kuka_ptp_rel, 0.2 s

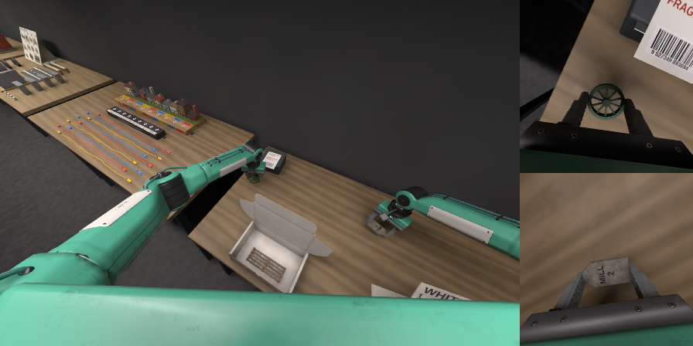R joints 39 69 -70 91 77 -64 -107, 476 -491 46, -6 8 -100, 79 62 0, 70. L joints 59 6 -76 47 57 -71 31, 724 49 47, 10 -2 -99, -18 -98 0, 57. Torso joints 795. Base. Camera 135 -1 782, 65 2 -76, 3 -100 0

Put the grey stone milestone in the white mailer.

R: PTP_REL {A1 0.14, A2 0.11, A3 0.14, A4 0.00, A5 0.22, A6 -0.29, A7 -0.18}
R: GRIP(66.2)
L: PTP_REL {A1 0.14, A2 -0.25, A3 0.10, A4 -0.39, A5 0.04, A6 -0.12, A7 -0.18}
L: GRIP(53.7)
